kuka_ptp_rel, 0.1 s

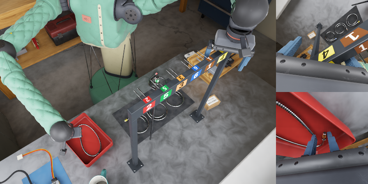R joints 94 5 -105 69 -68 93 -142, 812 140 26, -32 -13 -94, 39 -92 0, 30. L joints 7 125 0 90 125 -97 0, 570 724 479, 0 0 -100, 0 -100 0, 110. Torso joints 547. Camera 1124 574 1009, -55 -16 -82, -27 96 0

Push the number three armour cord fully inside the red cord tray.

R: GRIP(30.4)
